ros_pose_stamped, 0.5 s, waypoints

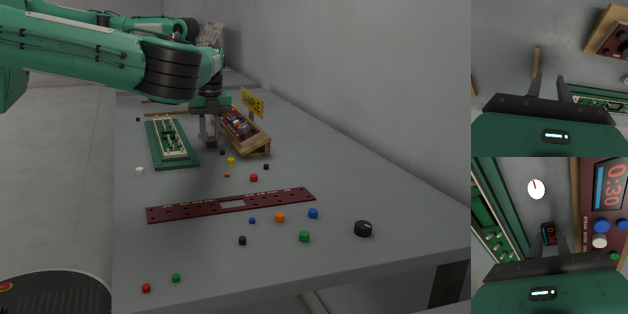R 591 -30 830, 0 0 -100, 100 -3 0, 27. L 588 300 887, 0 -1 -100, 0 -100 1, 31. Base. Camera 374 -1029 1179, 26 89 -37, 96 -28 0
right_pose: {position: {x: 0.5907, y: -0.0302, z: 0.8295}, orientation: {x: -0.717, y: -0.697, z: 0.000, w: 0.002}}
right_gripper: {position: 0.0270}
left_pose: {position: {x: 0.5884, y: 0.3002, z: 0.8869}, orientation: {x: 1.000, y: 0.000, z: 0.000, w: 0.003}}
left_gripper: {position: 0.0313}
base: {forward: 0.0000, left: 0.0000, turn_left: 0.000}

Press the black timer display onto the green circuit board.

right_pose: {position: {x: 0.5311, y: 0.0071, z: 0.8750}, orientation: {x: -0.714, y: -0.700, z: -0.001, w: 0.002}}
right_gripper: {position: 0.0145}
left_pose: {position: {x: 0.5881, y: 0.3002, z: 0.8873}, orientation: {x: 1.000, y: 0.000, z: 0.000, w: 0.003}}
